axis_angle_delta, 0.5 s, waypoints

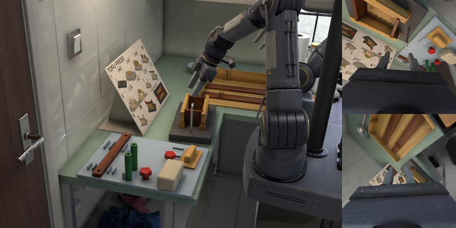R 251 -433 1114, 50 -16 -85, -68 54 -50, 29. L 420 -99 1007, 42 9 -90, -51 85 -15, 51. Base. Camera 2 1231 1598, 32 -84 -45, -93 -37 3

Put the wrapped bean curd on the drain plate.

right position: 0.0 0.0 0.0
left position: -2.0 15.4 -5.1; rotation: -0.37 0.30 0.88 33.0; gripper: 7.2
base: 0.0 0.0 0.0
